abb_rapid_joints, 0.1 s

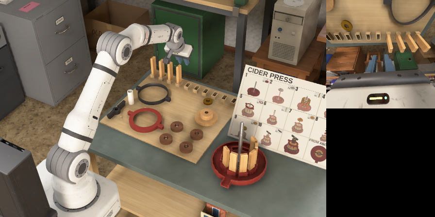R joints 1 44 72 3 37 -7, 813 -6 172, 45 3 -89, -6 100 0, 23. Torso joints 447. Base. Camera -603 -826 1303, 63 42 -65, 52 -85 -5
MoveAbsJ [1.1,43.7,72.4,3.4,37.4,-7.0], vmax, fine, tool0;
g_MoveTo 22.8;
Set_torso [447.2];
Set_base [0.0,0.0,0.0];

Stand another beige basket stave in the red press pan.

MoveAbsJ [-2.5,47.3,68.2,-2.3,37.2,4.6], vmax, fine, tool0;
Set_base [0.0,-0.1,0.0];
